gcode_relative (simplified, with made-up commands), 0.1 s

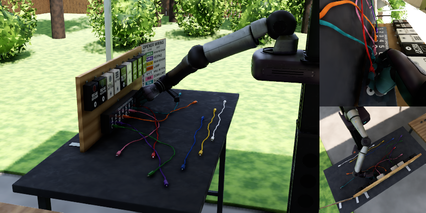R 703 -125 44, 77 16 -62, -4 98 21, 2, tips 21 34 106, 19 57 108, 7 46 62, -10 43 55, -22 42 50. Base. Camera 82 1642 645, 26 -92 -31, -96 -27 0

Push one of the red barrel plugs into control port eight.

G91 G1 X-1.1 Y0.1 Z0.1 A0.0 B0.0 C0.0 S3.2
M100 (thumb) 0.0 -3.1 0.0
M100 (index) 0.0 3.0 0.0
